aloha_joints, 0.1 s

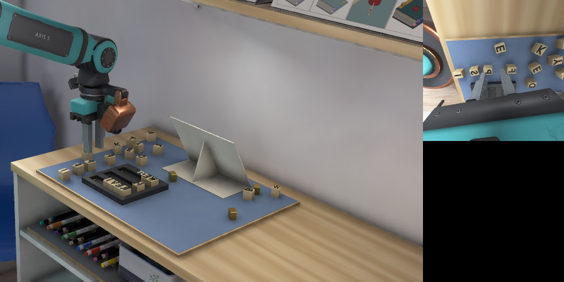R joints -7 -3 115 0 68 89, 597 62 848, 0 -1 -100, 99 15 0, 29. Camera -392 -1174 1490, 70 61 -36, 68 -73 7
[-0.118, -0.055, 2.009, -0.008, 1.190, 1.545, 0.26]

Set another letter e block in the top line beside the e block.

[-0.182, -0.018, 1.977, 0.000, 1.180, 1.545, 0.26]
